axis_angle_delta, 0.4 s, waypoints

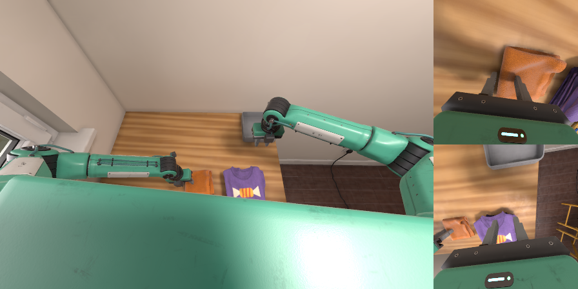R 512 -149 220, 0 0 -100, 13 -99 0, 34. L 363 181 26, 3 -23 -97, 13 -96 23, 41. Base. Head 6 60. Camera 122 7 856, 50 5 -87, 10 -99 0

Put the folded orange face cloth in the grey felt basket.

right position: 0.0 -0.1 0.0
left position: 0.0 0.0 -0.6; rotation: 1.00 -0.02 -0.06 0.5
base: 0.0 0.0 0.0
